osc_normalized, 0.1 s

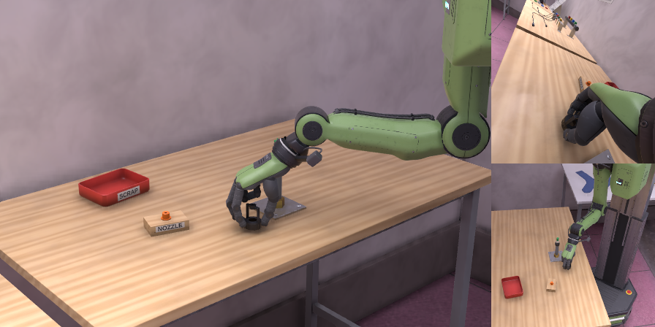R 456 -119 825, 5 0 -100, 99 9 5, 27, tips 15 25 124, 24 67 125, 6 68 125, -10 42 56. Base. Camera 402 1351 1528, 4 -93 -37, -100 -5 0

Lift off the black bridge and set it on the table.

[0.001, 0.001, -0.005, 0.000, 0.000, 0.000, 0.74, 0.000, 0.000, 0.000, 0.000, 0.000, 0.000, 0.000, 0.000, 0.000, 0.000, 0.000, 0.000, 0.000, 0.000, 0.000]
